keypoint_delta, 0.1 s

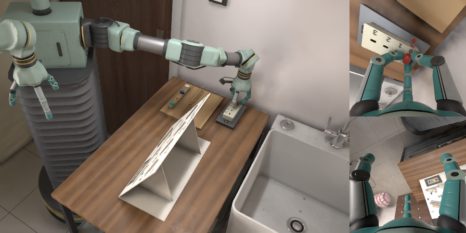R -404 678 745, 0 100 0, 99 0 13, 142, tips 0 -82 147, 71 41 147, -71 41 147. L 349 943 1087, 0 100 -1, -48 1 88, 18, tips 0 16 145, 16 -9 146, -14 -8 145. Base. Camera 1853, 4 70 72, 100 -6 0

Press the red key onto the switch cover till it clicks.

R499500500501500500501500500 L500501500492500513507500487t500509501i506496501m493496501
